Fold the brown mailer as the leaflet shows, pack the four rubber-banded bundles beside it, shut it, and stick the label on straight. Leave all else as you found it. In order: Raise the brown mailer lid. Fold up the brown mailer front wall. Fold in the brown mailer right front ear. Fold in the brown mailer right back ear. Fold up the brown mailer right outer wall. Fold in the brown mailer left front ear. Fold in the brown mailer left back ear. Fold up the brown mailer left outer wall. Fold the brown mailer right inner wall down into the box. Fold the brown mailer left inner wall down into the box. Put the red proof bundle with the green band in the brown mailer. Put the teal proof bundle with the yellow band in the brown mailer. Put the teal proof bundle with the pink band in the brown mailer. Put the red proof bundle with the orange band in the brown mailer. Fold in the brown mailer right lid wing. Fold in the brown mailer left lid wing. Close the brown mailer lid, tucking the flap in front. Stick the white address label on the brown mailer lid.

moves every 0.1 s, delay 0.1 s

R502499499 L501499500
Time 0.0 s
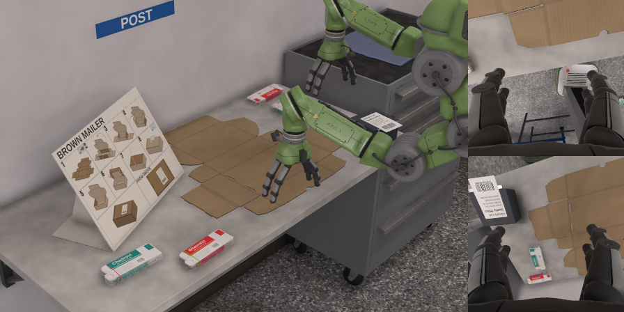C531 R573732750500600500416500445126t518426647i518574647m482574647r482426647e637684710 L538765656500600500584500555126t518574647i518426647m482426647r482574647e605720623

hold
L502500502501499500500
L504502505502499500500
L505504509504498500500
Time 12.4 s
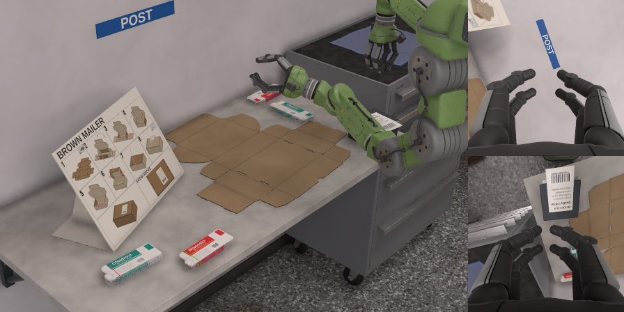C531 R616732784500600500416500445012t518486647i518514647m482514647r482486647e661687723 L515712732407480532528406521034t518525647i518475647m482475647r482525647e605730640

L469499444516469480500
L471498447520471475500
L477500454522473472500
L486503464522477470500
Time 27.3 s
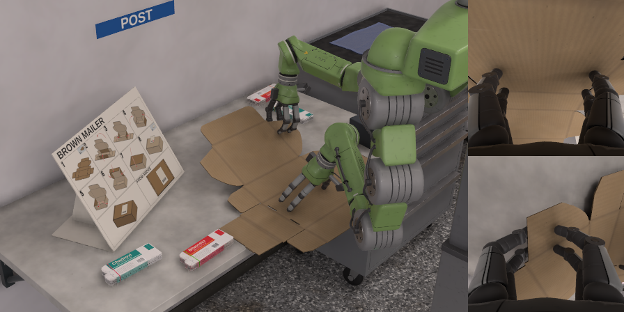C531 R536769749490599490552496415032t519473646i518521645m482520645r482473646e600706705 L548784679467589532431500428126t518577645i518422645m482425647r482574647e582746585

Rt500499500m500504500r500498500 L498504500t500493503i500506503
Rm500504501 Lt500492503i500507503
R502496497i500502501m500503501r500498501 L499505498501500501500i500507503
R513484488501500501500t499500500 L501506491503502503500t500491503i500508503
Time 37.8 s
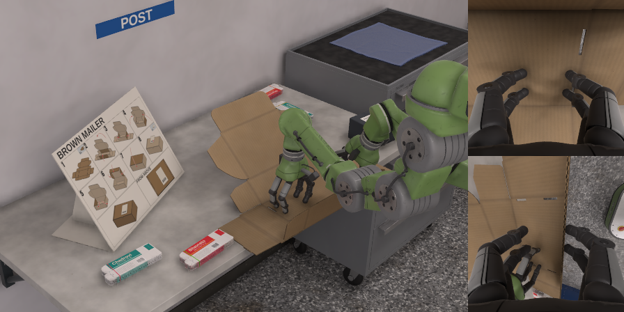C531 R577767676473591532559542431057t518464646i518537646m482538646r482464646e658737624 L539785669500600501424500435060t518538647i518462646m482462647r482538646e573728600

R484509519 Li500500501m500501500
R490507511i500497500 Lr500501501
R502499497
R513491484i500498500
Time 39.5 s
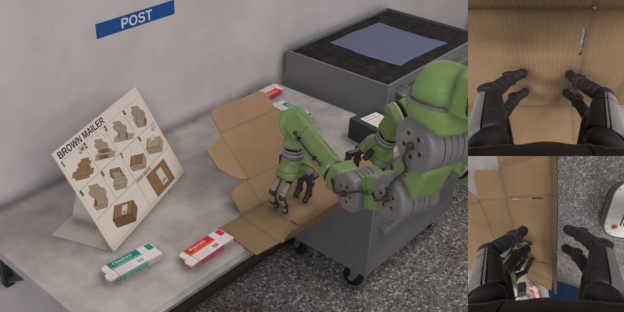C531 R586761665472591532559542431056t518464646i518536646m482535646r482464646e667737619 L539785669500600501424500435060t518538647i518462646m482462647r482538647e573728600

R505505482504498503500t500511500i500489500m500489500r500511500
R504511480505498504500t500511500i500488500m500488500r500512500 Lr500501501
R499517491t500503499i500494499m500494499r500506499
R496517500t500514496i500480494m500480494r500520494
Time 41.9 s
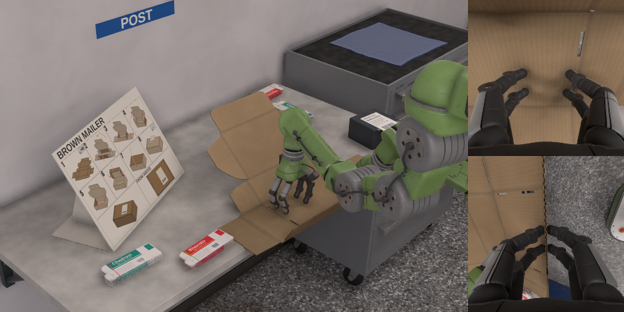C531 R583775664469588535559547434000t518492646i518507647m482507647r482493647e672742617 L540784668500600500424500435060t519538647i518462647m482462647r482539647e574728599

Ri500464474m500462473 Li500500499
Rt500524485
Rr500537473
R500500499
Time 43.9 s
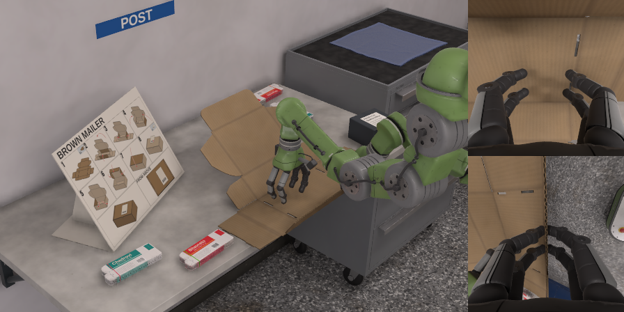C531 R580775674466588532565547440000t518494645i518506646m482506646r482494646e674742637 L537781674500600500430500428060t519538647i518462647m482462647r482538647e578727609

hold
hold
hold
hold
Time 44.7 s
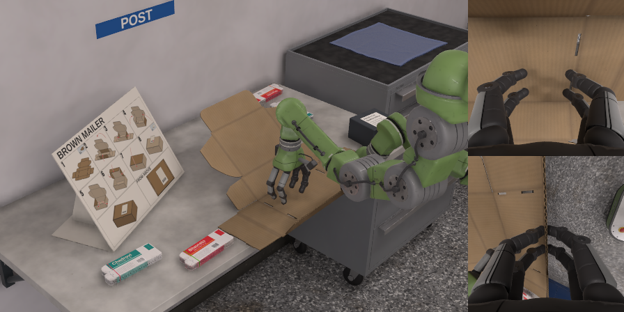C531 R581775674466588532564547439000t518494645i518506646m482506646r482494646e674742636 L537781675500600500430500429060t519538647i518462647m482462647r482538647e578727610

L505513494500499500500
R501499499 L503515495
L502513497500499500500
L501508499
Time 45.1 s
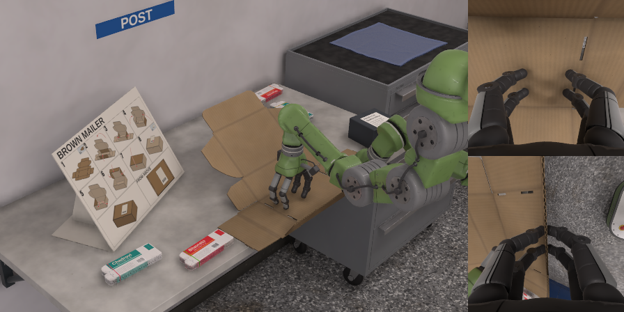C531 R581775672467588533563547438000t518493645i518506646m482506646r482494646e674742636 L539785673500600501430501428060t519538647i518462646m482462647r482538647e579730607

hold
hold
Rt500518489i500471482m500470481r500529482 Lt499499500
Rt500506497i500489495m500489495r500511495 Li500499501
Rt500499500i500501500m500501500r500499500
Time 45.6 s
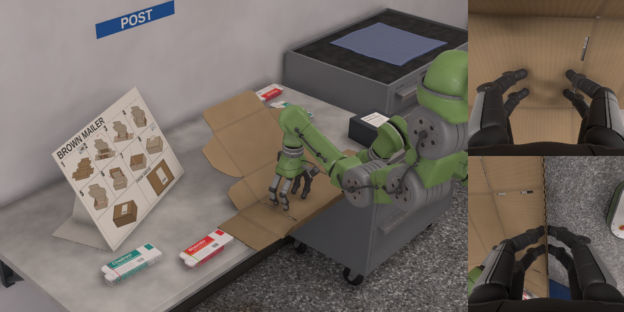C531 R581775671467588533563547438000t518493645i518506646m482506646r482494646e674742636 L539785673499600501431500428060t519538647i518463646m482462646r482539646e579730608

Rt500499500
Rt500499500i500501500m500501500r500499500 Lm500499501r500499501
Rt500498499i500501499m500501499r500499499
Rt500494500i500506499m500506499r500494499 Lr500498501
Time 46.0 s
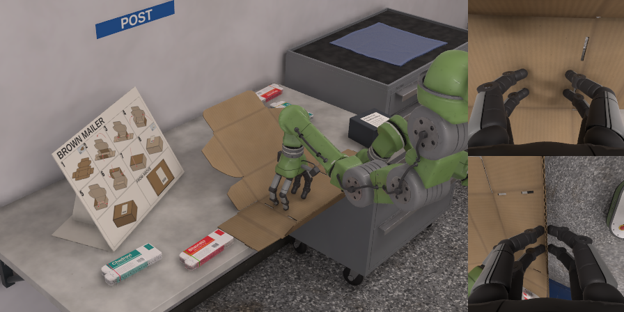C531 R581775671467588533563547438001t518491646i518508647m482509647r482491647e674742636 L539785673500600501431500428059t518538647i518463646m482462646r482539646e579730608

Rt500488501i500514500m500514499r500488500 Li500498501
Rt500484501i500518500m500517500r500483500
Rt500482500i500519500m500518500r500481500
Rt500483500i500517500m500517500r500482500
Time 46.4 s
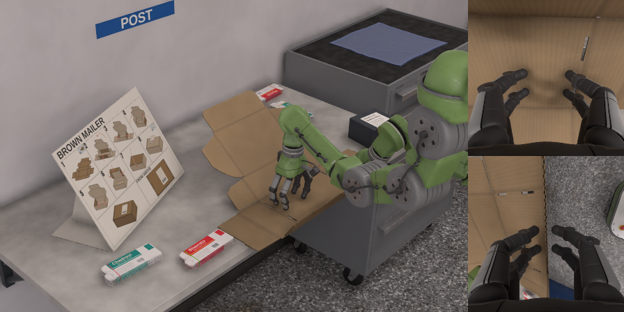C531 R581775671467588533563547438024t518479646i518520646m482520646r482481646e674742636 L539785673500600501431500428059t518538647i518463646m482462647r482539647e579730608

Rt500490500 Lm500498500
Li500498501
Li500497501
Rt500499500
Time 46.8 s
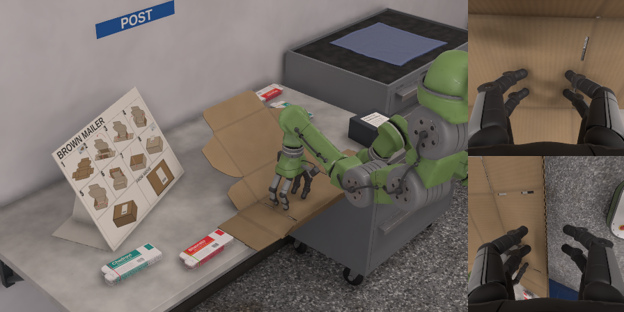C531 R581775671467588533563547438056t518464646i518536646m482536646r482464646e674742636 L539785673500600501431500428059t518538647i518463646m482462647r482539647e579730608

Lr500498500
hold
R500499500
Lt501500500r500497501
hold
R501498499 Lt501501500i500497501
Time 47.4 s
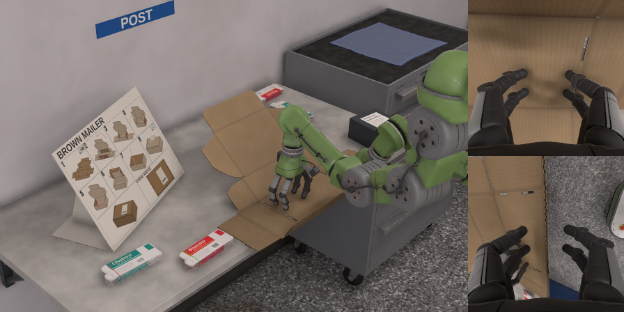C531 R581775671467588533563547438057t518463646i518536646m482537646r482463646e674742636 L539785673500600501431501428059t518538647i518462647m482461647r482538646e579730608

R504491496
R507483493
R508479493 Lm500500499
R508479495 Lt499500500
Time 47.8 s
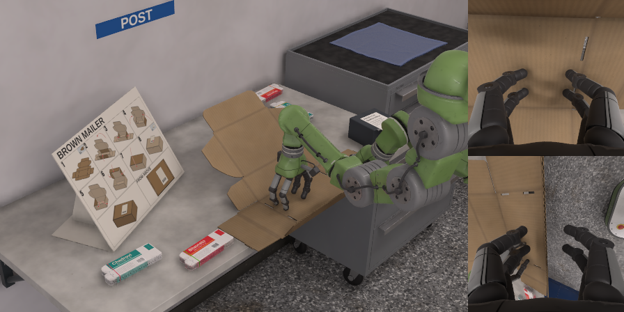C531 R583770669466588533562547438057t518463646i518536646m482537646r482463646e675741636 L539785673500600501431500428060t519538647i518462647m482461647r482538647e579730608

R510486502
R512493511499500499500 Lm500500501
R514499518499500498500 Li500496501
R514501521499500498500
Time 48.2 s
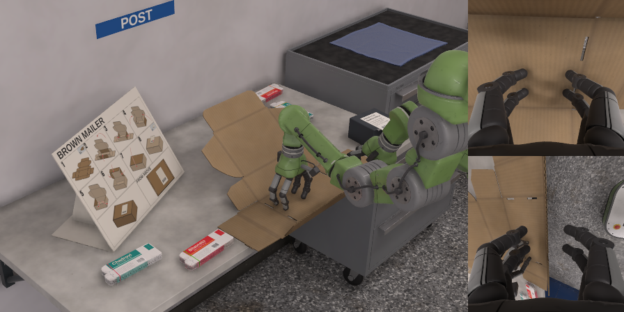C531 R588765671467589532563546438057t518463646i518536646m482537646r482463646e677739636 L539785673500600501431500428060t518538647i518462647m482461646r482538647e579730608

R514503522499500498500 Lm500501500
R514502522498500499500
R515502523499500499500
R514502523499500498500
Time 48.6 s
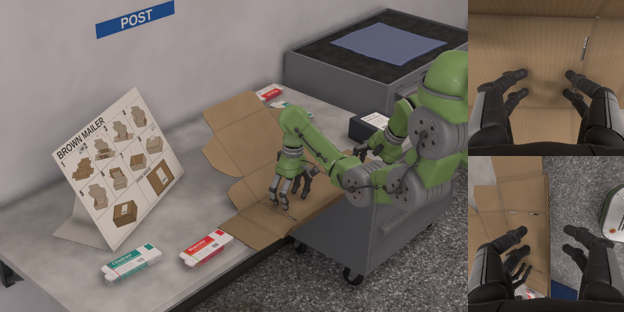C531 R594766680469590530564544437057t518463646i518536646m482537646r482463646e679739634 L539785673500600501431500428060t518538647i518462647m482461647r482538647e579730608

R514503522499500498500
R514502522499500498500
R515502522499500498500
R514502522
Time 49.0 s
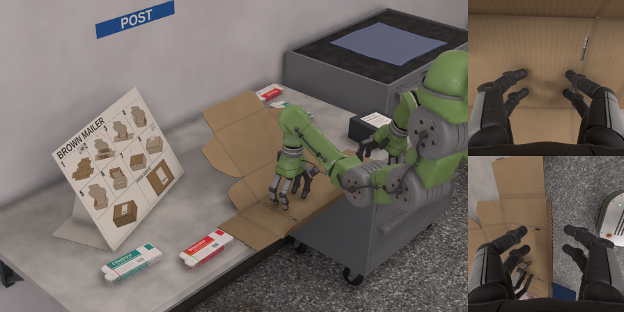C531 R600767690471591528565541436057t518463646i518536646m482537646r482463646e678739633 L539785673500600501431500428060t518538647i518462647m482462647r482538647e579730608

R514503522499500499500
R513503522499500498500
R510505521
R505510519499500499500 Lr500497500
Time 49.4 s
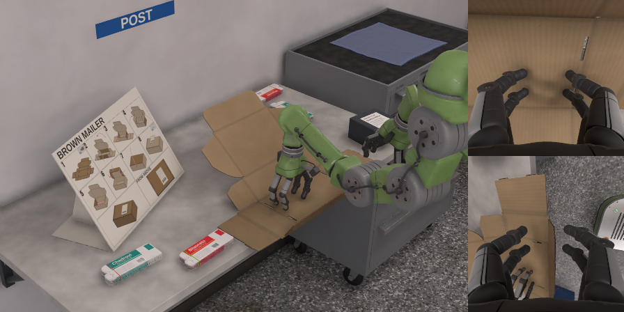C531 R606768699472592527566538436057t518463646i518536646m482537646r482463646e676738634 L539785673500600501431500428060t518538647i518462647m482462647r482538647e579730608

R497518517
R489521516 Li500495501
R481510519
R474497522
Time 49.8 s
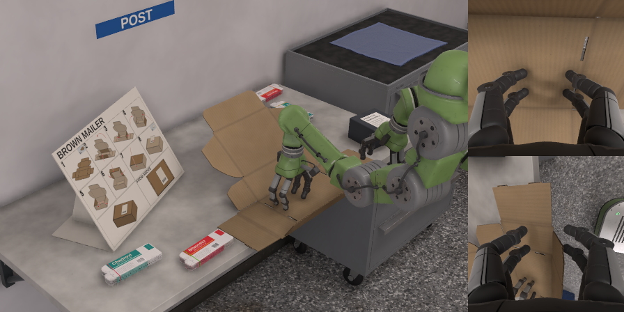C531 R604775706473593526567537435057t518463646i518536646m482537646r482463646e673740637 L539785673500600501431501428060t518538647i518462647m482462647r482538646e579730608

R468491521499500498500
R464492516496500495500
R462492505493500493500
R462492493492500492500m500498500 L501507498
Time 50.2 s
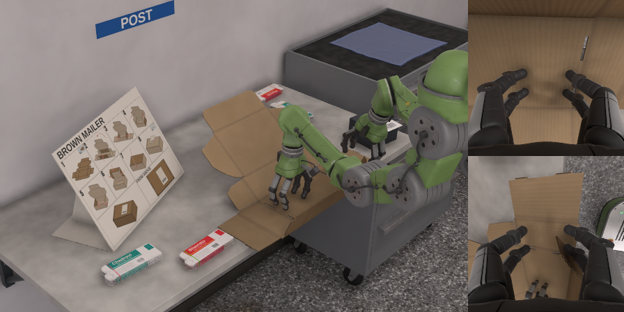C531 R590772713478595522568531434057t518463646i518536646m482539646r482463646e660738649 L539785673500600501431501428060t518538647i518462646m482462647r482538646e579730608

R465493478491500491500m500497500 Lr500497501
R470496467490501490500
R479503460490501490500m500497500 Lt501500500
R487509458491500492500 Lr500498501
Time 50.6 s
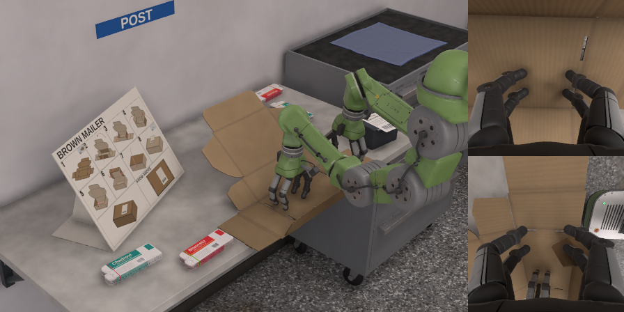C531 R577770703491599509571513431057t518463646i518536646m482537646r482463646e645730656 L539785673500600501431500428061t518538647i518462647m482462647r482537646e579730608

R496513464494500495500
R502511476498500498500
R502500502501500501500 Li500497501r500499501
R502488528503500503500m500501500
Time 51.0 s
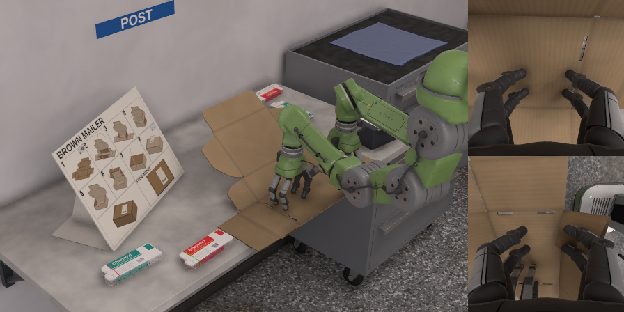C531 R576774690498600503572504430057t518463646i518536646m482535646r482463646e643729653 L539785673500600501431500428061t519538647i518461647m482462647r482537647e579730608

R509485540506500507500m500502500 Lt499500500r500500501
R519488539509500509500
R531494532510500510500 Li500498501
R536498524510500510500 Lr500500501
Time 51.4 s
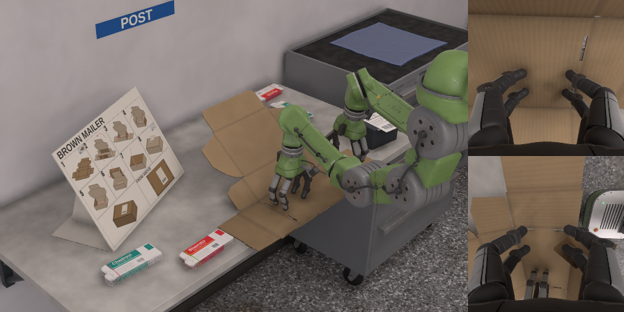C531 R581769706487598513570518431057t518463646i518536646m482536646r482463646e646730655 L539785673500600501431500428061t518538647i518461647m482462647r482537647e579730608

R526501513507500507500
Lr500501500
hold
hold
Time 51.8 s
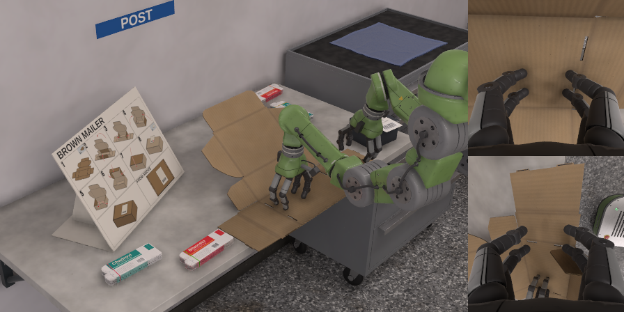C531 R589769711479596520568529433057t518463646i518537646m482536646r482463646e656735651 L539785674500600501431500428060t518538647i518462647m482462647r482538647e579730608

hold
hold
R500500500
R500501501 Lt501500500
Lr500501501
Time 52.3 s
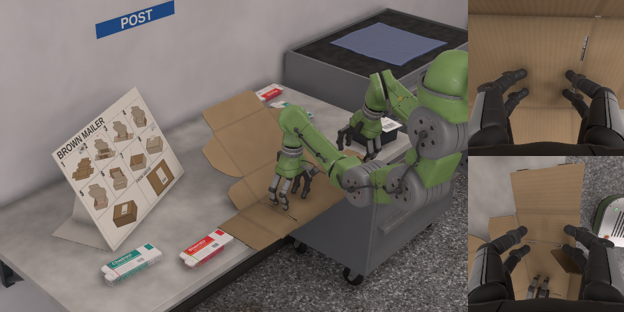C531 R589769711480596520569529433057t518463646i518537646m482536646r482463646e656735651 L539785674500600501431501428061t518538647i518462647m482462647r482538646e579730608

hold
hold
R494499521496500496500
R488498542491500491500
R485496553489500490500 Li500498501
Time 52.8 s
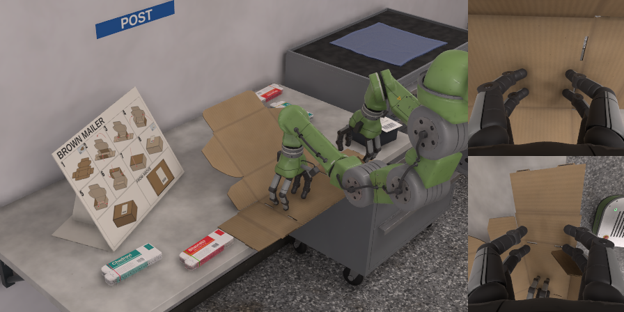C531 R588770714482597518569526433058t518463646i518537646m482536646r482463646e654734654 L539785673500600501431501428061t519538647i518461647m482462647r482537646e579730608

R485499552490500490500
R485504547491500492500
R483512540493500493500
R482523528
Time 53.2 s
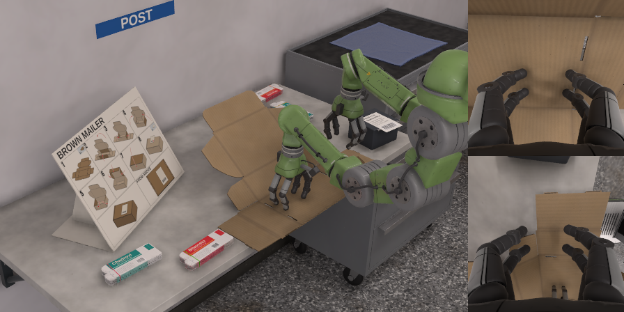C531 R582770735496600503572505430058t518463646i518537646m482536646r482463646e636719677 L539785674500600501431501428060t519538647i518462647m482462647r482538646e579730607

R480530515 Lr500501501
R483525495
R487512480501500501500
R499497474
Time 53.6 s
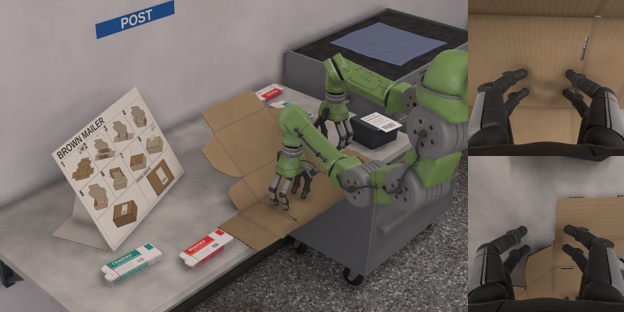C531 R575779742499600499572500430058t518463646i518537646m482536646r482463646e628713685 L539785674500600501431501428060t519538647i518462647m482462647r482538646e579730607

R511485474501500501500
R517482473502500501500
R516485471502499501500
R508487469502499501500
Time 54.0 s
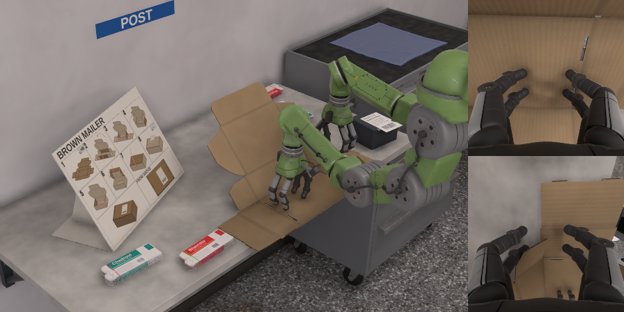C531 R578775731498600502571503430058t518463646i518537646m482536646r482462646e633720676 L539785674500600501430501428060t519538647i518462647m482462647r482538646e579730607

R498487469502500502500r500502500
R485488471
R474490474r500502500
R467496477500499500500
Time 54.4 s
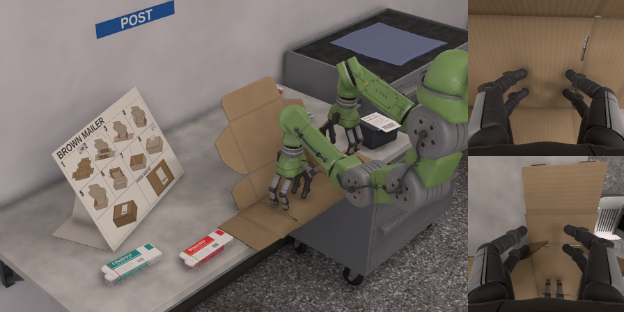C531 R578770719495600505571507430058t518463646i518537646m482536646r482463646e638724667 L539785674500600501430501428060t519538647i518462647m482462647r482538647e579730608

R465504480
R465512485500500500500
R467517490
R473519496 Li500498500r500502501
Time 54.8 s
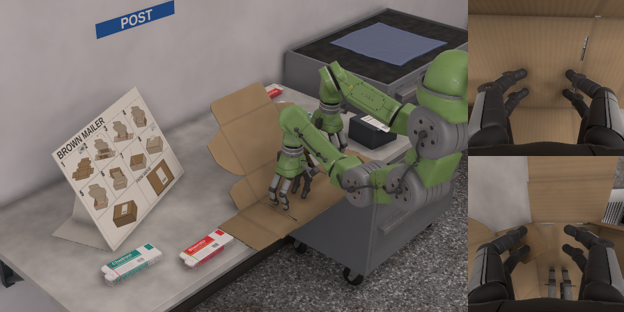C531 R564771711495600505572507431058t518463646i518537646m482536646r482464646e629722666 L539785674500600501430501428060t519538647i518462647m482462647r482538647e579730608

R484515500
R505498502
R525481503r500500501
R537477511r500499501
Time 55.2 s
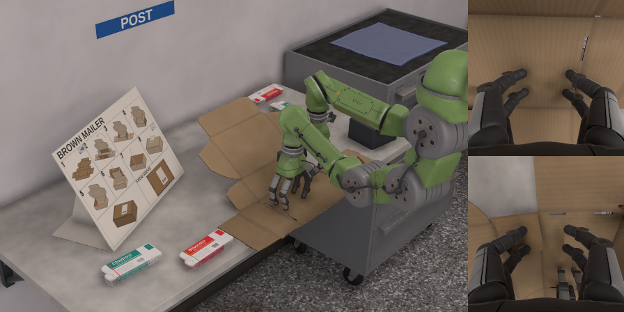C531 R557776710495600505572507430058t518463646i518537646m482536646r482464646e625721666 L539785674500600501431500428061t519538647i518461646m482462647r482538646e579730607

R539484521
R535495531r500499500
R529504534499500499500e510496514
R517505523e504496511
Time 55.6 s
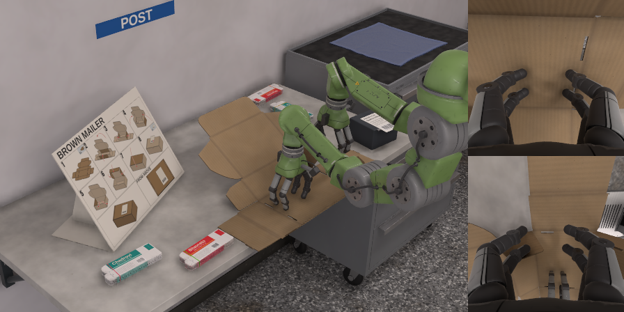C531 R572769718494600505572508431058t518463646i518537646m482536646r482463647e634723668 L539785674499600501431500428061t519538647i518462646m482462647r482538647e579730608

R506502509e500498504 Li500499501
Re499500500
R500499499
hold
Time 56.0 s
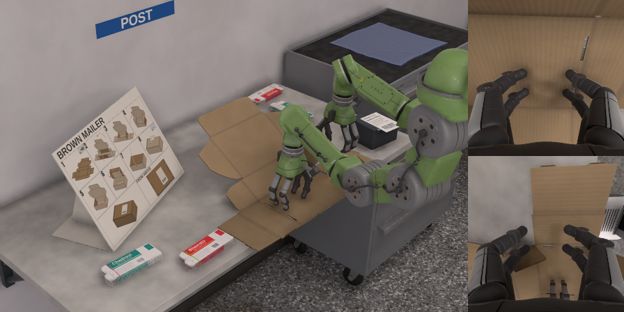C531 R576770724495600504572506431058t518463646i518537646m482536646r482463647e635722671 L539785674499600501431500428060t519538647i518462646m482462647r482538647e579729607

R503500500501500501500t500497500i500503500m500503500r500497499
R516498500505500505500t500496500i500504500m500505500r500496499 Lr500503501
R531496500510500509500i500504500m500504500
R540495500512500512500r500498500
